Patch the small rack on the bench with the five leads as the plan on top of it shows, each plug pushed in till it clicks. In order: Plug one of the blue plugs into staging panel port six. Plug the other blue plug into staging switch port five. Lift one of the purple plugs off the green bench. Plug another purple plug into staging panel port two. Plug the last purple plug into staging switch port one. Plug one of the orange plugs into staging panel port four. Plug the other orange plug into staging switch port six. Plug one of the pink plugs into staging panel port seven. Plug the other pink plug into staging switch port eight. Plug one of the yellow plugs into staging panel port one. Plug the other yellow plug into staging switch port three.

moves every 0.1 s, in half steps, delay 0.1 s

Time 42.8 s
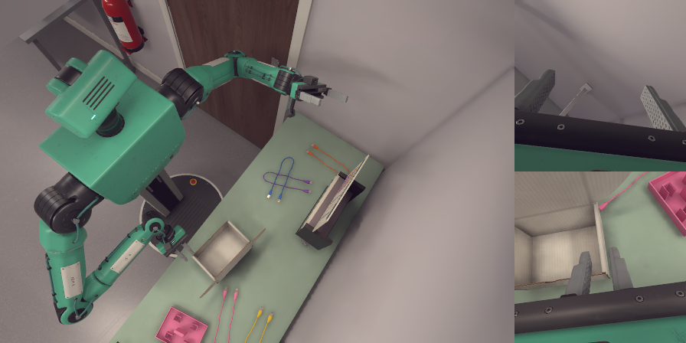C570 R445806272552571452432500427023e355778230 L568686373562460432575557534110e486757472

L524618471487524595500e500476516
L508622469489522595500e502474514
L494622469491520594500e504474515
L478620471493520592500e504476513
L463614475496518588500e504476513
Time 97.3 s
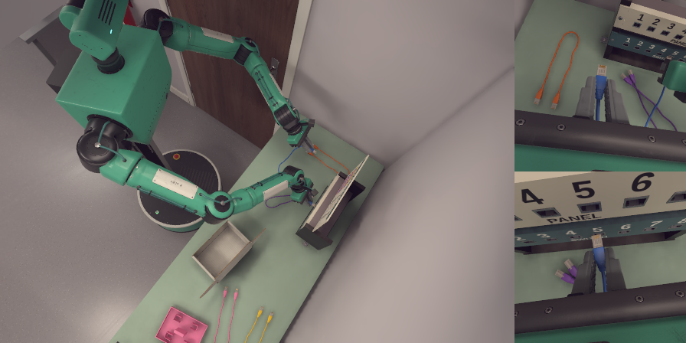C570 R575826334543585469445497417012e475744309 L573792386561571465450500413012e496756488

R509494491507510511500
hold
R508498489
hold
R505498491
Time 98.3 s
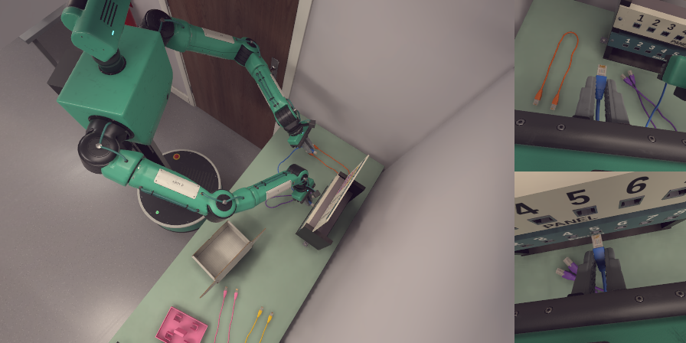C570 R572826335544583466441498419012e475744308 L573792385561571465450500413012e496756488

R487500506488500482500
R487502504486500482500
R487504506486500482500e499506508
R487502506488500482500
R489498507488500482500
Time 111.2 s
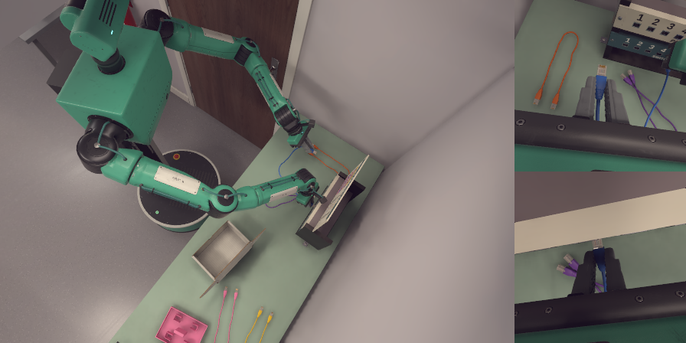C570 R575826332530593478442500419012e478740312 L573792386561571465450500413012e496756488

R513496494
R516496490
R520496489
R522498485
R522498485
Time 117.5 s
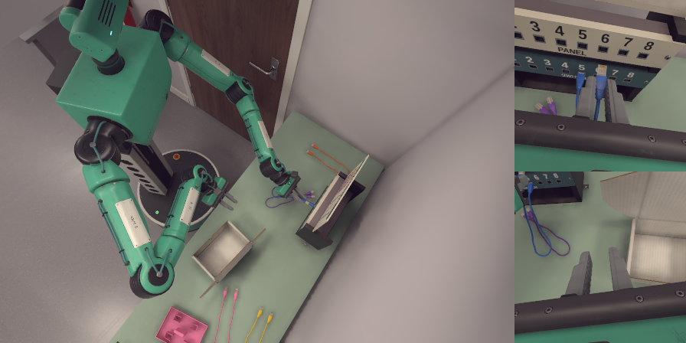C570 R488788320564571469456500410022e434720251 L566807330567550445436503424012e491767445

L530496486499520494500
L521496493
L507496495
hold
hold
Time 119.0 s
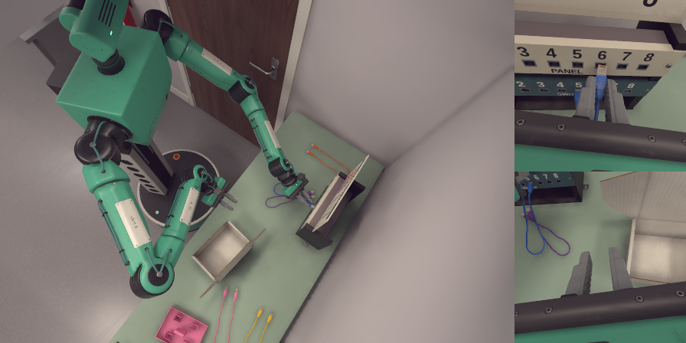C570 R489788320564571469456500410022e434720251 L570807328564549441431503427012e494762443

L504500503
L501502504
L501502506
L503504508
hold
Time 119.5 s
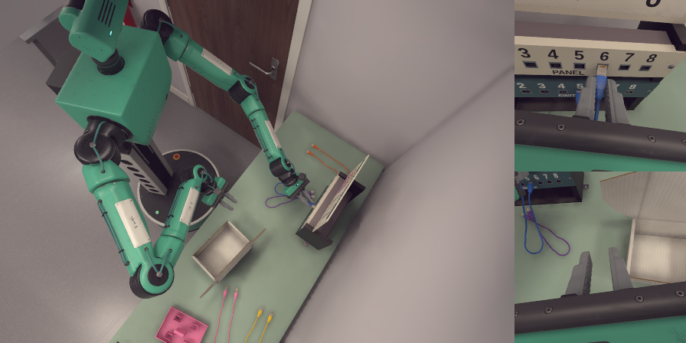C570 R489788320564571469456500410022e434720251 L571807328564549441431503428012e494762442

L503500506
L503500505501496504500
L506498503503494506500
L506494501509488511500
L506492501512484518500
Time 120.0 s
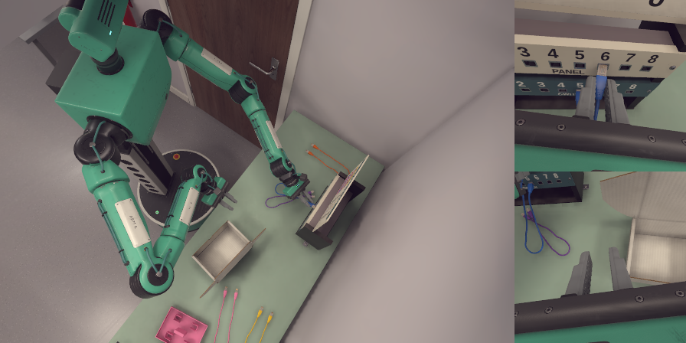C570 R488788320564571469456500410022e434720251 L571807327563554445433502425013e495760440

L506488497513484520500e504474456
L506488497512484518500e503476452
L505490497507490511500
hold
hold
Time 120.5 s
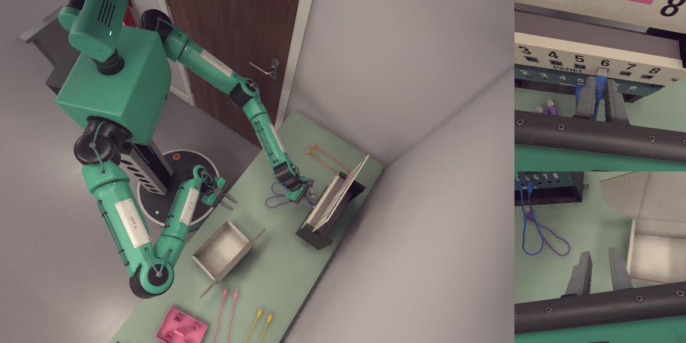C570 R489788320564571469456500410022e434720251 L571806326560567457441500419012e496755433

hold
hold
hold
hold
hold
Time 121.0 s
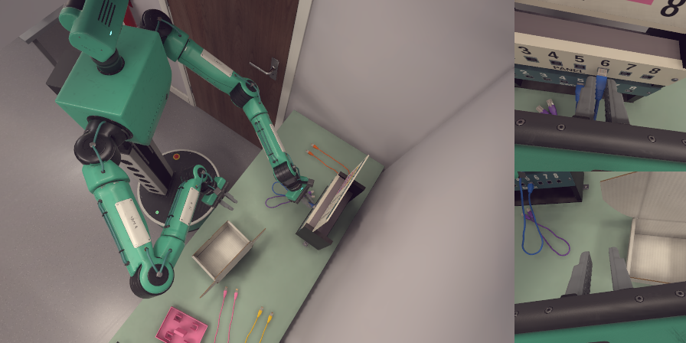C570 R489788320564571469456500410022e434720251 L571806326560567457441500419012e496755433

hold
hold
L506494497
L511496493
L516496490
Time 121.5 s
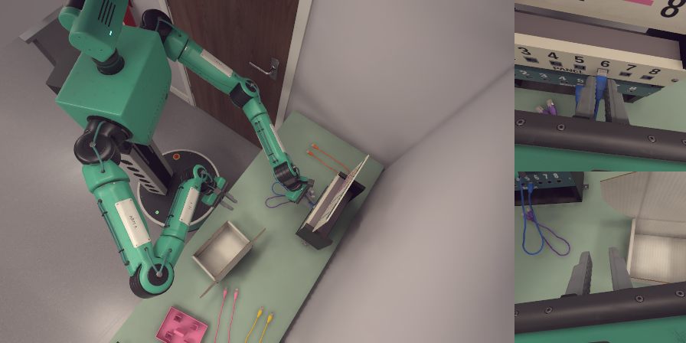C570 R488788321564571469456500410022e434720251 L572806326560568457441500419012e496755432

L518496488
L522496487
L522496489
hold
hold
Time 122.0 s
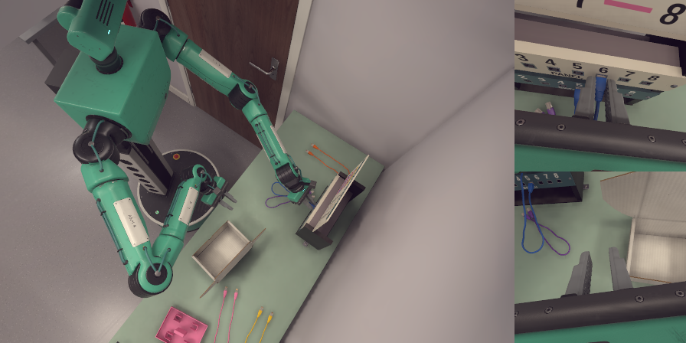C570 R488788321564571469456500410022e434720251 L573806325559568457441500419013e496753428

L508498499
L501498504
L497498504
L497498506
hold
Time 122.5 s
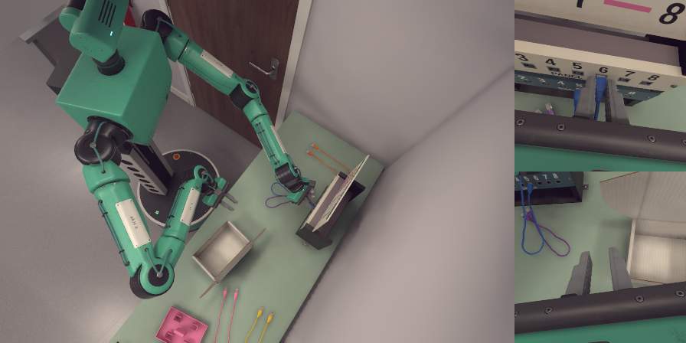C570 R489788320563571469456500410022e434720251 L573806325560567456441500419013e496754431

L497498504
hold
hold
L497498506500498500510
hold
L497498506500500500500
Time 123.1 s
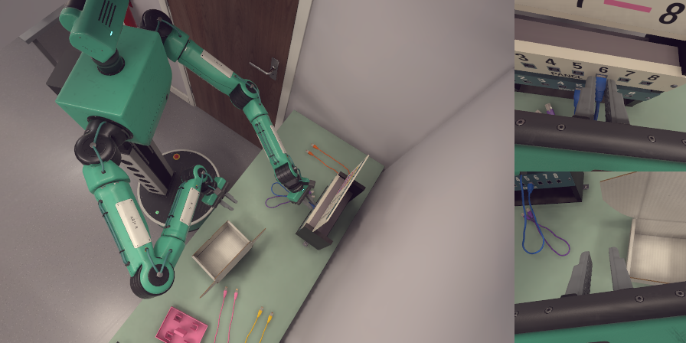C570 R489788320564571469456500410022e434720251 L573806325561567457442500419022e496754431

hold
L489488507
L476472515
L464456527
L454442540
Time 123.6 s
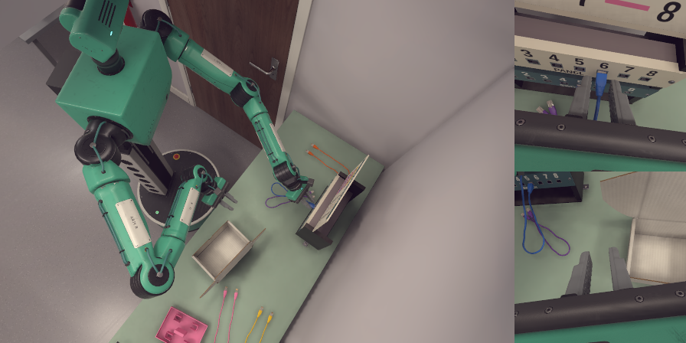C570 R489788320564571469456500410022e434720251 L570802327561567456441500419023e498755438

L452440558489488509500
L454444581467468522500
L463456594449450531500
L476468600440442536500
L483478593438440538500
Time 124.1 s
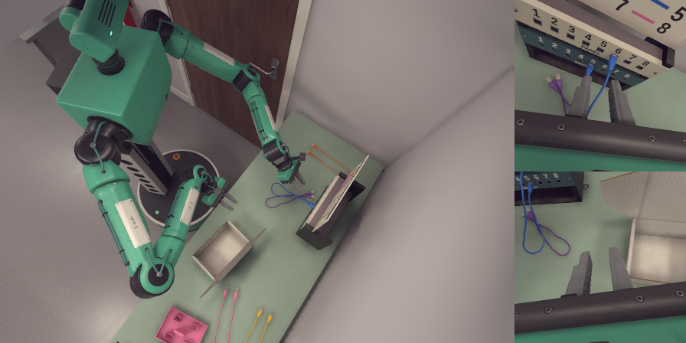C570 R489788320564571469456500410022e434720251 L559788350561565454474462411023e494766462

R498498502 L488482589438438538500e435570549
L488484585438438538500e429570534
L488486583436438538500
L491486581438438538500
L491484581438438540500
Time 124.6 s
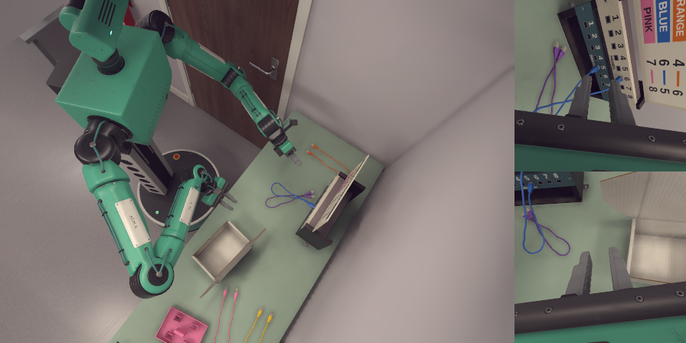C570 R488788320564571469456500410022e434720251 L556784371564561454534423446023e475783473

L489484579438438538500
L489486579438438538500e424550481
L489486577440440536500e429544470
L489486577443442534500e436536467
L490486575447446533500e443528462
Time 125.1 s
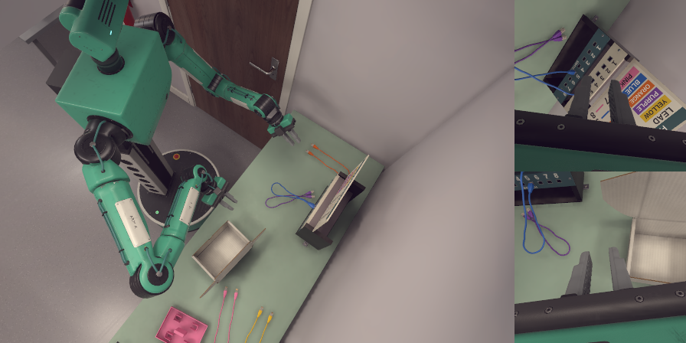C570 R489788320564571469456500410022e434720251 L554780393568560457572434522023e455796469

L490486573449450531500
L490488569453454530500
L490488569458458526500
L491488567462462523500
L491488565465464521500
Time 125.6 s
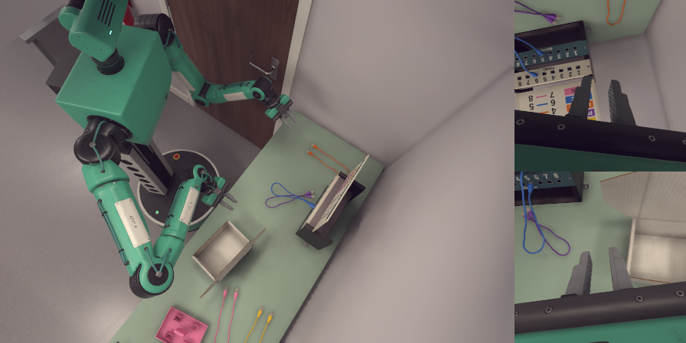C570 R489788320564571469456500410022e434720251 L552777413569561460563477574023e444800460

L492488559471472516500
L492490555482482512500
L491492547491490507500e500500500
L494492542
L494494527
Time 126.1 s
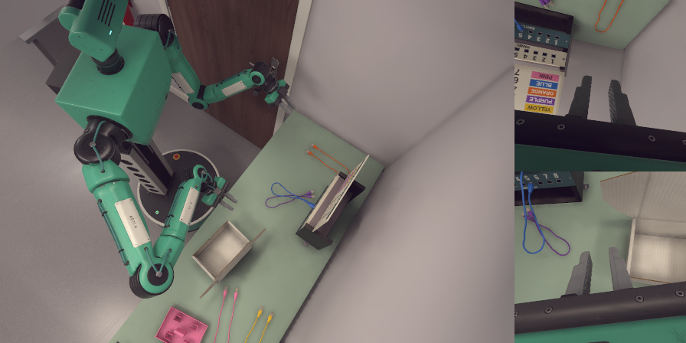C570 R489788320564571469456500410022e434720251 L550775427568562462549500587023e442801459

L496496514500500500500
hold
hold
hold
hold
B503502496
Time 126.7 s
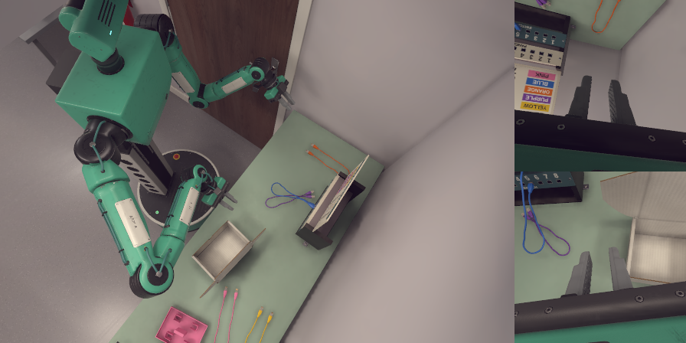C570 R489788320564571469456500410022e434720251 L550774430568562462549500587023e442801460

B512509485
B524517470
L507504505 B536524456
B544528447
B546530443
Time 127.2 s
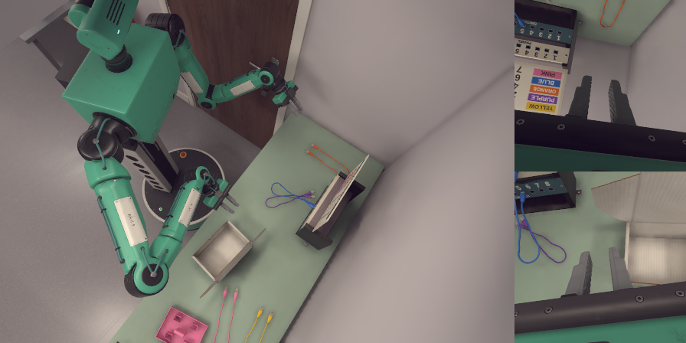C570 R494788314559571461445500416022e431720253 L569774415563562453560500580023e466801458

B545530444
B540526450
B531520461
B519513475
hold
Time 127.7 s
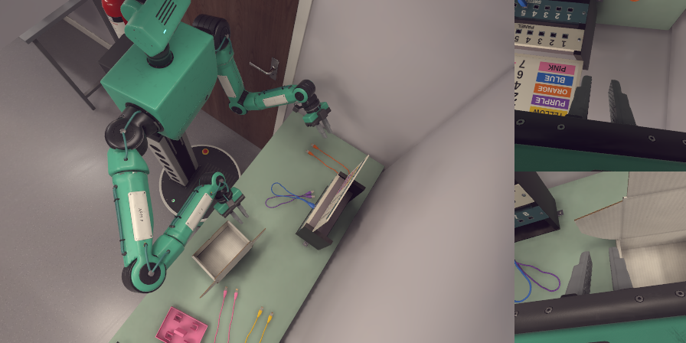C570 R500788305552571452432500427022e427720254 L590775392554562444572500570023e496801451

hold
hold
hold
hold
hold
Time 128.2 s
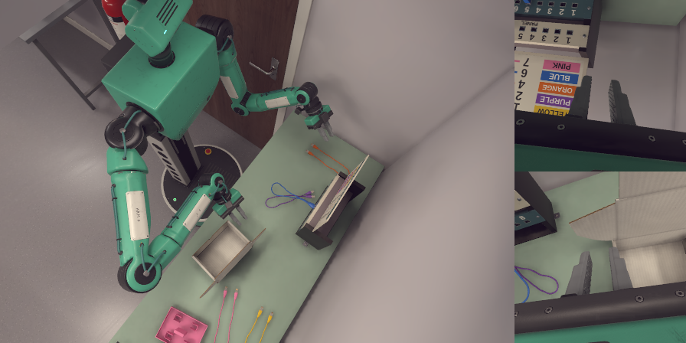C570 R498788304552571452432500427022e427720254 L589774391554562443572500569023e496801451

hold
hold
hold
hold
hold
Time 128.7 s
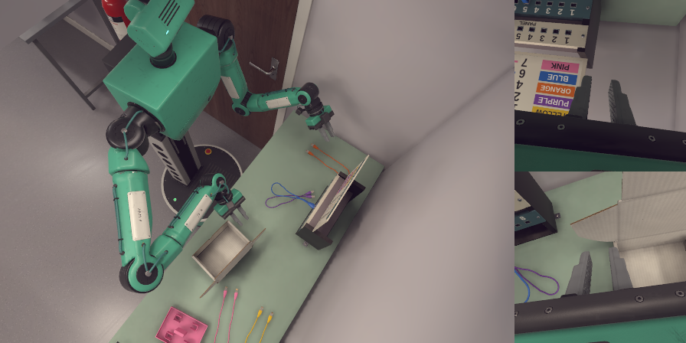C570 R499788304552571452432500427022e427720254 L589774391554562443572500569023e496801451

R505496505500500498500
R515492510503498492500
R529488520508496485500
R543482528511492477500
R555474538514490472500e514500502
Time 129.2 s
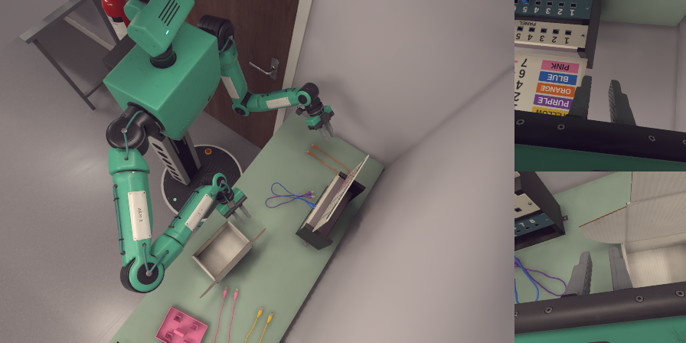C570 R504786307558568456434509426022e428721255 L590774391554562443572500569023e496801451

R568464550519486464500e520498505
R576452563524482461500e520502505
R578440576526476457500e521506507
R577430587529472454500e523508507
R573418601531466452500e527506508
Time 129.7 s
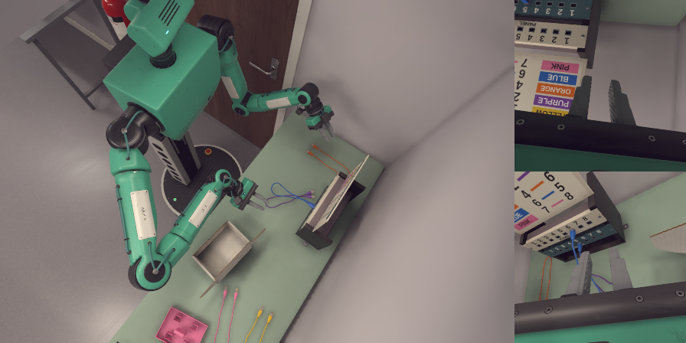C570 R524774323585549480456545422022e434722256 L590774391554562443572500569023e496801451

R563410616533458454500e529508510
R547402628532450456500e529510512
R528404633530444460500e529510512
R507406640525436463500e532508515
R486416641519432468500e534508515
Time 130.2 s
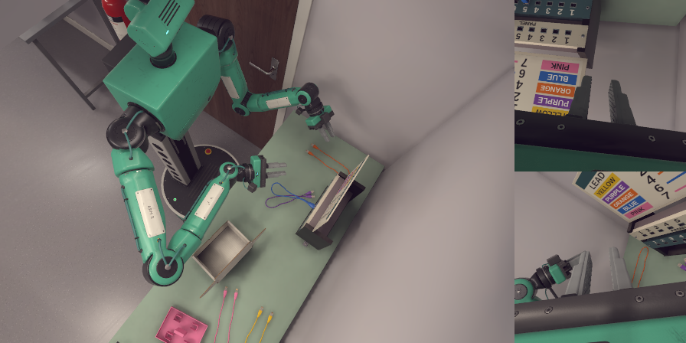C570 R538747360593506537521574436022e443724260 L590774391554562443572500569023e496801451

R467432635512432475500e534510517
R452454629500432482500e534514519
R443478619489432488500e535516521
R442500601479438493500e535516523
R448524582468446498500e533518523
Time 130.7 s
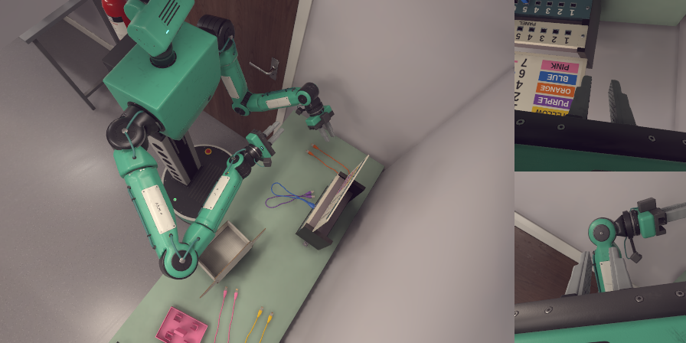C570 R527738392554498584563567461022e454726265 L590774391554562443572500569023e496801451

R459544563459456502500e533522525
R478556541453470504500e531524524
R495562522449482503500e531524526
R518566502445496502500e533518527
R536560485445508500500e533510527
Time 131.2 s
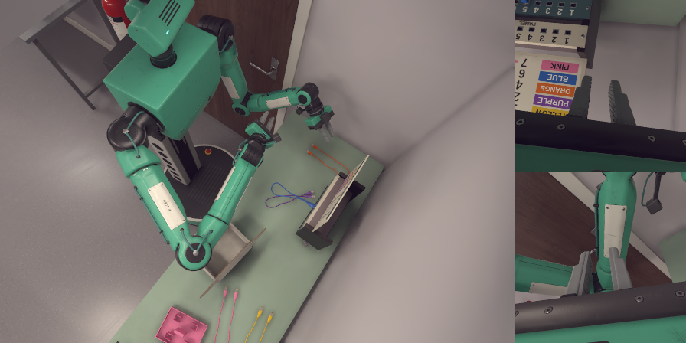C570 R524754401532540586571551451022e463730271 L590774391554562443572500569023e496801451

R555548469450518499500e531506526
R565536456454528498500e529506526
R572522447458536496500e527506524
R572506443463542493500e527506524
R571494441469544490500e523506521
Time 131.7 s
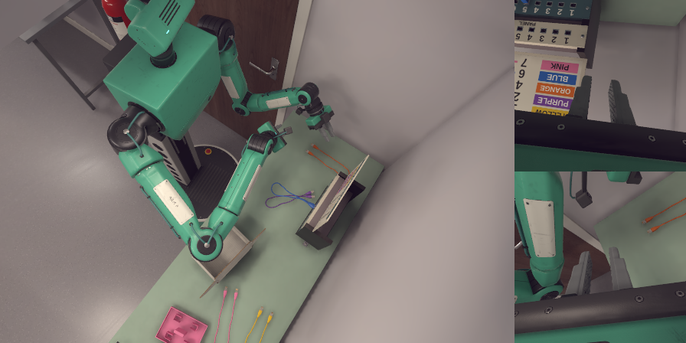C570 R543762388553568551552522417022e471732278 L590774391554562443572500569023e496801451

R565486442477544489500e519508521
R554478445482542487500e518504519
R546474446486540488500e516502516
R537470453490536486500e512504514
R530472462493530489500e511504512
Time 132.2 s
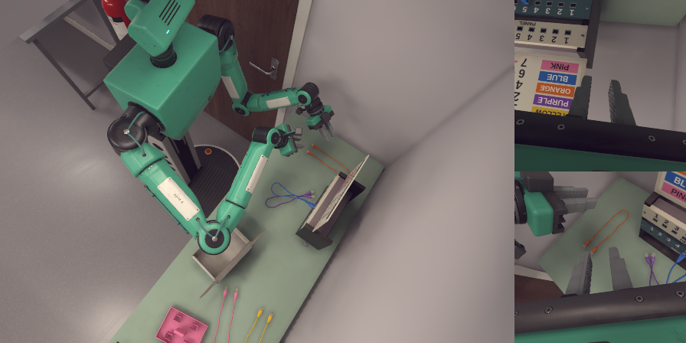C570 R557757374572567518520504402022e475734283 L590774391554562443572500569023e496801451

R521478469495524491500e509502509
R513482476497518492500e505502507
R508486485497512494500e503502505
R501492494498506498500
hold
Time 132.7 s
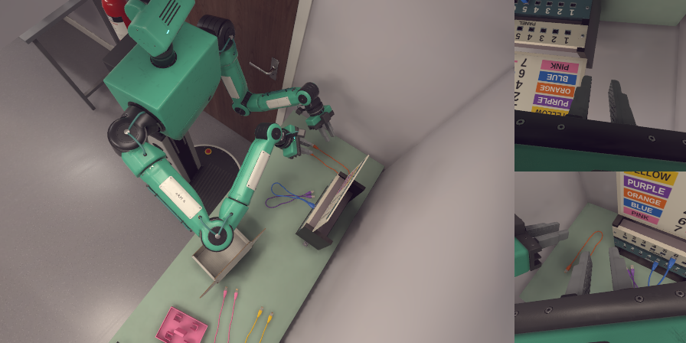C570 R562752367578562502502500400022e477734285 L590774391554562443572500569023e496801451

hold
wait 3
R496498497
hold
hold
hold
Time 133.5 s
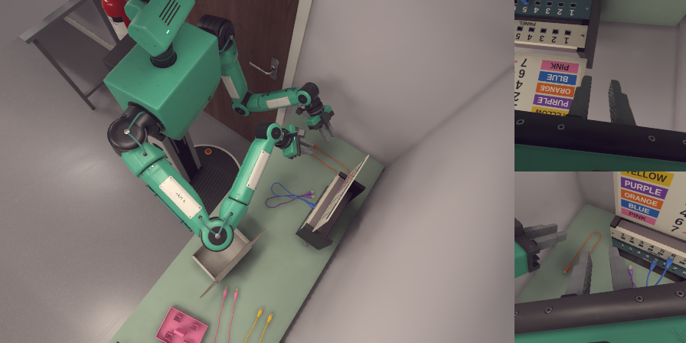C570 R561752366578562502502500400022e477734284 L590774391554562443572500569023e496801451

R516498490500500500513
R537500479500500502500
R550512473499500504500
R554530471499500506500
R551560471501500508500
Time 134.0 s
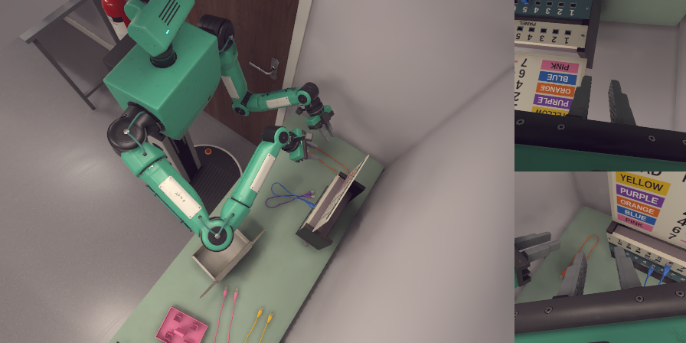C570 R570754361577564501502500400035e477734285 L590774391554562443572500569023e496801451

R542588476501500510500e499526510
R529604482501500510500e498532514
R518608488500500512500e498538518
R509610493498500512500e499540522
R503610496498500512500e499540524
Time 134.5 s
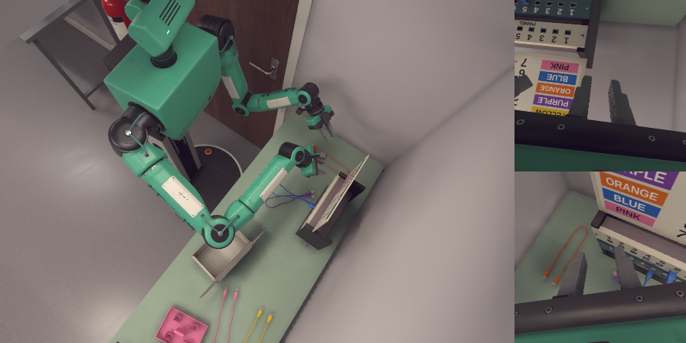C570 R580781356569572502502500400035e477743289 L590774391554562443572500569023e496801451

R498604498501500510500e499538524
R498598500501500510500
R496590499499500510500
R496584499499500508500
R496578501499500506500
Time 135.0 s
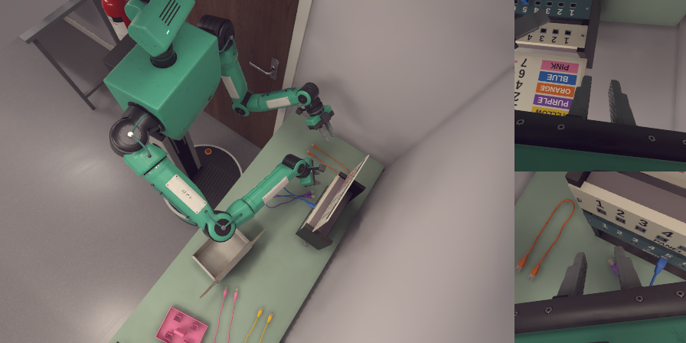C570 R580809355561579501502500400035e476753296 L590774391554562443572500569023e496801451

R496572501499500506500
R496564499501500506500
R498556500501500504500e503516521
R496552499e503514519
R496544499
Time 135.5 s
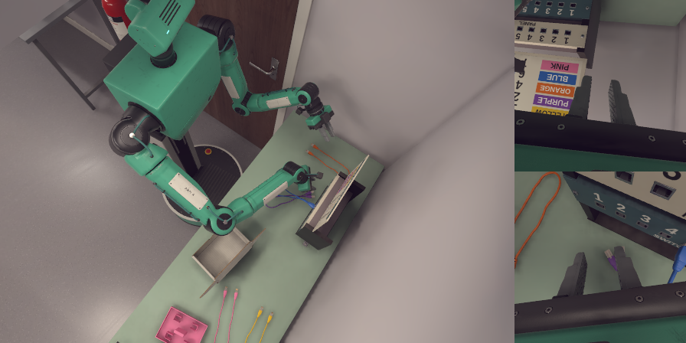C570 R580828356557582501502500400035e476759301 L590774391554562443572500569023e496801451

R498536502
R498530502
R498516500
hold
hold
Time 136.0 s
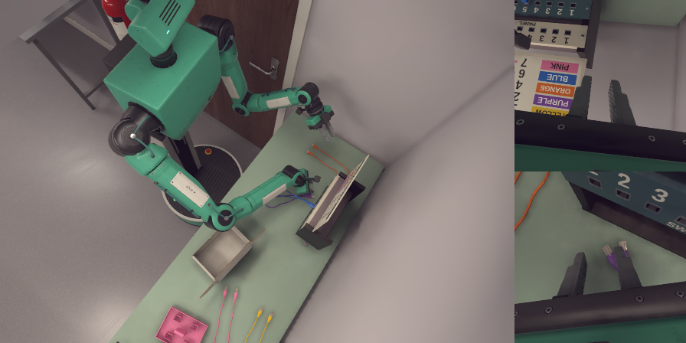C570 R580836356557582501502500400035e475762304 L590774391554562443572500569023e496801451

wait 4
R498496500
hold
hold
hold
R506508497500500502483
